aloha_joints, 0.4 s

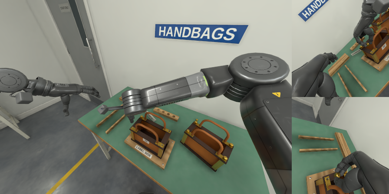R joints 113 6 -105 107 68 -71 93, 418 94 1017, 0 -1 -100, 97 26 0, 9, tips 16 33 124, 24 58 126, 7 56 125, -11 42 57, -22 41 52. L joints 124 84 -107 114 112 -57 -17, 418 310 1102, 12 -13 -98, -70 70 -17, 96, tips 16 25 115, 21 -120 115, 4 -120 117, -13 -121 113, -28 -116 93. Torso joints 305. Base. Camera 95 8 1409, 79 3 -61, 4 -100 0
[2.168, 1.464, -1.870, 1.985, 1.957, -0.997, -0.298, 1.00, 0.016, 0.025, 0.115, 0.021, -0.120, 0.115, 0.004, -0.120, 0.117, -0.013, -0.121, 0.113, -0.028, -0.116, 0.093, 1.966, 0.112, -1.830, 1.866, 1.188, -1.233, 1.619, 0.09, 0.016, 0.033, 0.124, 0.024, 0.058, 0.126, 0.007, 0.056, 0.125, -0.011, 0.042, 0.057, -0.022, 0.041, 0.052, 0.305, 0.000, 0.000, 0.000]

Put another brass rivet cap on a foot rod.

[2.170, 1.464, -1.869, 1.985, 1.959, -0.999, -0.297, 1.00, 0.015, 0.026, 0.114, 0.021, -0.120, 0.115, 0.004, -0.121, 0.117, -0.013, -0.120, 0.113, -0.028, -0.117, 0.093, 1.892, 0.083, -1.907, 1.864, 1.076, -1.189, 1.696, 0.00, 0.017, 0.040, 0.122, 0.023, 0.054, 0.124, 0.006, 0.053, 0.123, -0.010, 0.042, 0.057, -0.021, 0.041, 0.052, 0.304, 0.000, 0.000, 0.000]
